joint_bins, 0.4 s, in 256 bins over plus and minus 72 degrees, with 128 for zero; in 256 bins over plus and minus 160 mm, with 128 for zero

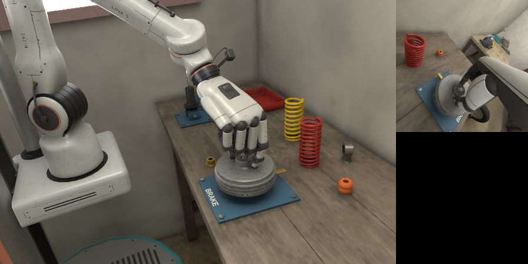R joints 31 -4 131 -59 39 70, 435 -312 101, 1 -1 -100, 29 -96 2, 24, tips 20 34 176, 22 95 178, 9 64 89, -15 61 79, -31 59 72. Torso joints 427. Base. Camera 138 -856 497, 29 84 -46, 92 -38 -11

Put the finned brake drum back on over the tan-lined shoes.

128 127 128 129 129 126 69 130 121 129 128 134 128 128 127 139 128 125 135 128 126 133 128 128 128 128
